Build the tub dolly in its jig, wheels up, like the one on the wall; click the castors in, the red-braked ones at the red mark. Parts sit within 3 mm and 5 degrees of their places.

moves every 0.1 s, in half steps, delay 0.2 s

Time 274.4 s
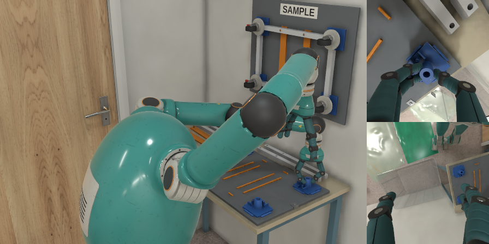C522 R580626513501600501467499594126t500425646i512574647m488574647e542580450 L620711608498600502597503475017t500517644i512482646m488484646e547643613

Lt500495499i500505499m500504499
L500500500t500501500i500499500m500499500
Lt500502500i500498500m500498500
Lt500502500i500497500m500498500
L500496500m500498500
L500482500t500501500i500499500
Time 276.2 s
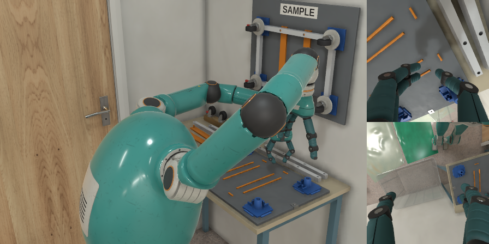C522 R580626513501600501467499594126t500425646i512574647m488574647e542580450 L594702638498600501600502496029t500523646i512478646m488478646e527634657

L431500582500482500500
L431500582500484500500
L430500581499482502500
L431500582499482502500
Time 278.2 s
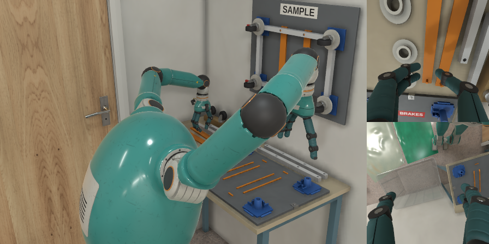C522 R580626513501600501467499594126t500425646i512574647m488574647e542580450 L517702728499600499581502558029t500523646i512478646m488477646e465624681

L466544540500492500500
L483546520500496500500
L496534507
L500518500
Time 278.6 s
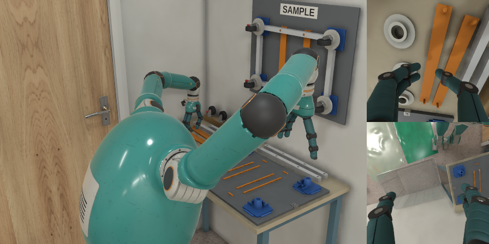C522 R580626513500600501467499594126t500425646i512574647m488574647e542580450 L507709740499600498576502565029t500523646i512478646m488477646e467629682

hold
hold
hold
hold
B500504498
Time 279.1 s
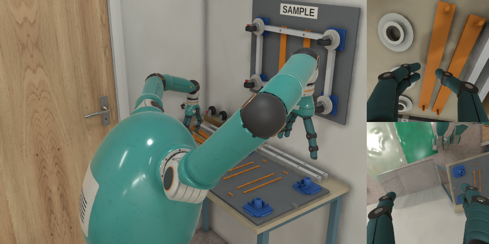C522 R580626513501600501467499594126t500425646i512574647m488574647e542580450 L507712740499600499576502565029t500523646i512478646m488477646e468631682

B500510494
B501518489
B501524485
B501529482
B501532481
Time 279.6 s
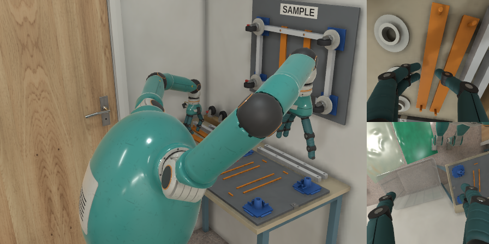C522 R579626515500600501469499595126t500425646i512574647m488574647e539580452 L510711743499600499577502563029t500523646i512478646m488477646e469631686

B501533480
B501532480
B501530481
B501526484
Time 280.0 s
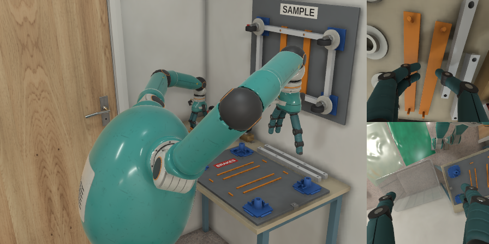C522 R573626522501600501474499597126t500425646i512574647m488574647e530580462 L517712754499600499581502559029t500523646i512478646m488477646e473631699

B501521488
B501514492
B500506496
hold
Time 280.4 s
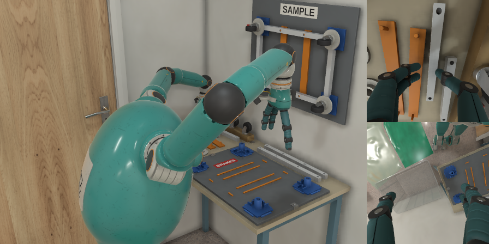C522 R569626529501600501479499598126t500425646i512574647m488574647e523580470 L524712763498600499584502555029t500523646i512478646m488477646e478631710

hold
hold
hold
L501516503t500498500i500501500m500501500
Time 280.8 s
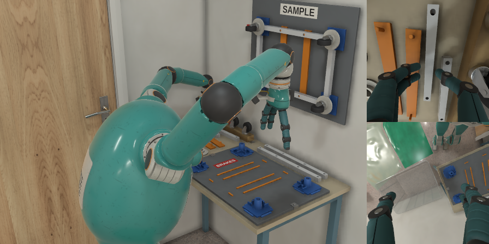C522 R568626529501600501480499598126t500425646i512574647m488574647e522580471 L525712763499600499584502554029t500523646i512478646m488477646e479631711

L500526500501500503500t500497499
L501528498t500490496i500507498m500507498
L500524500t500498499i500501500m500501500
L500516500t500494498i500504499m500505499
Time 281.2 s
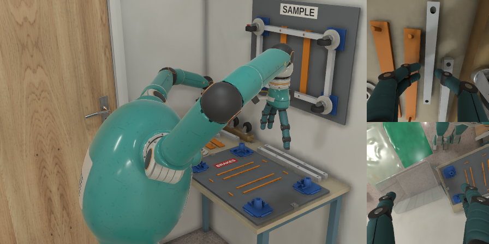C522 R568626529501600501480499598126t500425646i512574647m488574647e522580471 L525715763498600499584502554027t500522645i512478646m488478646e480633711

hold
Lt500494499i500504499m500504499
Lt500494499i500505499m500505499
Lt500493499i500506499m500506499
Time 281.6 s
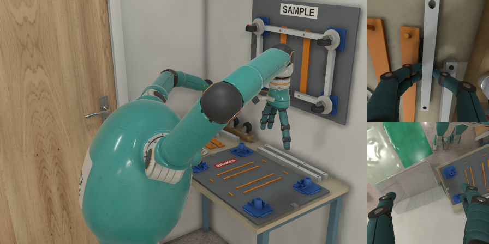C522 R568626529501600501480499598126t500425646i512574647m488574647e522580471 L525718763497600499584503554017t500516643i512482645m488482645e481635711

L500502500t500492497i500507498m500507498
Lt500491497i500508498m500508498
Lt500490496i500509497m500509497
L500500500t500489496m500510497
L501486498500502500500t500488495i500510497m500510497
L501470492500506500500t500487495m500511497
L503466473500514500500i500511496m500512496
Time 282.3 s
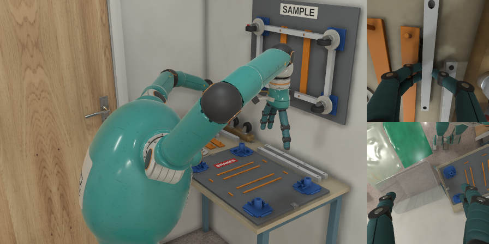C522 R568626529501600501480499598126t500425646i512574647m488574647e522580471 L525718763497600499584503554015t500515644i512483646m488483646e481635711

L507474450500524500500t500486494i500512496
L509482434500532500500t500485493i500513495m500513495
L509486425500538500500t500484493i500514495m500514495
L508488423500538500500t500483492
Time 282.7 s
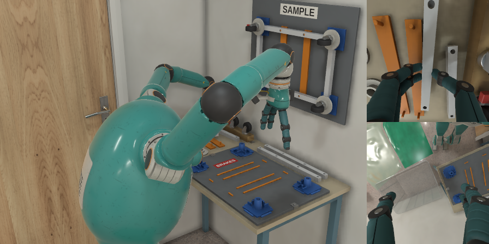C522 R568626529501600501480499598126t500425646i512574647m488574647e522580471 L526712756497600500591503542015t500515644i512483646m488483646e476628712

L508488423500538500500t500482492i500515495m500515494
L510488423500540500500
L510488423498540499500t500481491i500516494m500516494
L510488423497538501500t500480490m500517493
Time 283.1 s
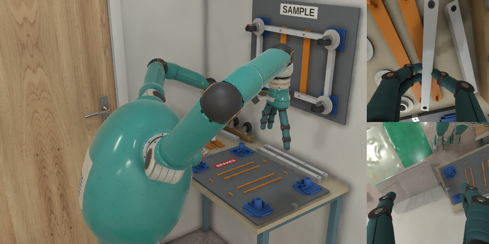C522 R568626529501600501480499598126t500425646i512574647m488574647e522580471 L528710739497600502599503515014t500515644i512483646m488483646e469622711

L510488423499538502500t500479490i500517493
L510488423500538500500
L507490424500538500500t500478488i500518492m500519492
L507488424500538500500
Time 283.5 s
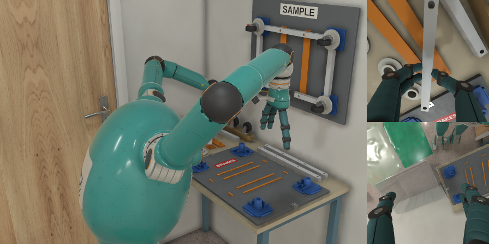C522 R568626529501600501480499598126t500425646i512574647m488574647e522580471 L531707722497600502599503485014t500514644i512483646m488483646e466619710

L508488423498538499500t500477488i500520492m500520492
L510488423497538501500
L510488423499538502500t500476487i500521491m500521491
L510488423500538500500t500475486m500522490
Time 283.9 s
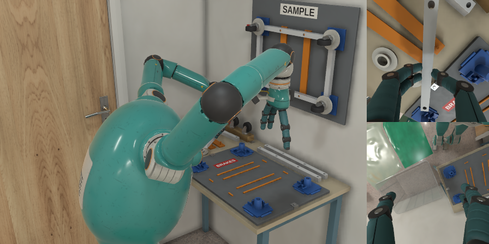C522 R568626529501600501480499598126t500425646i512574647m488574647e522580471 L532705706498600503590503458014t500514644i512483646m488483646e465617710

L508490423500540500500t500474486i500522490
L508488423500540500500
L509488425500538500500e530506500
L508490433498534499500
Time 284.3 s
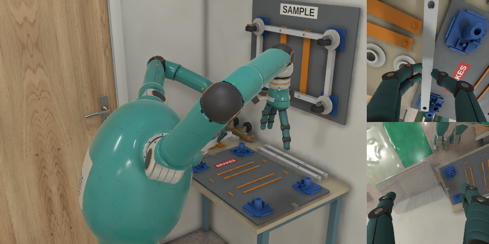C522 R568626529501600501480499598126t500425646i512574647m488574647e522580471 L534702689498600504574504433014t500514644i512483646m488483646e469619710

L507494444498528499500
L504508462499518502500
L502518481499508502500
L499514493
